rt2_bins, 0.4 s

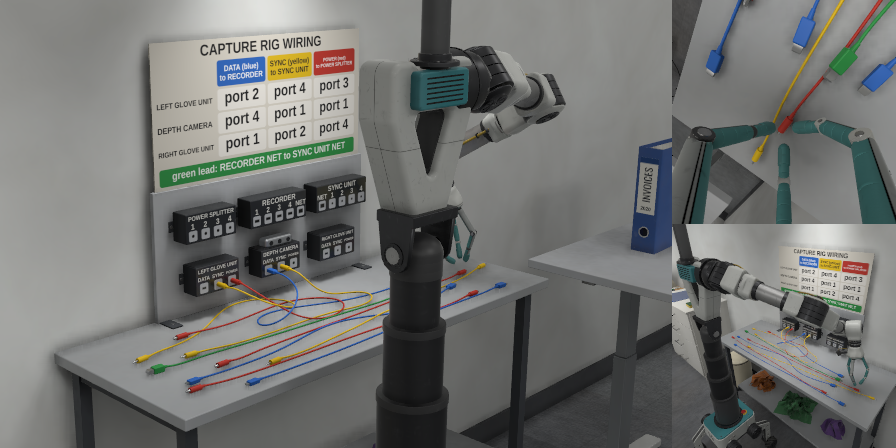R 408 -673 49, -11 -24 -96, 99 8 -13, 24, tips 0 -18 199, 16 9 199, -16 9 199. Base. Camera -1193 1428 843, 68 -69 -26, -71 -70 1

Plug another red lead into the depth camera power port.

0 126 127 103 127 127 128 219 128 128 128 128 128 128 128 128 128 128 128 128
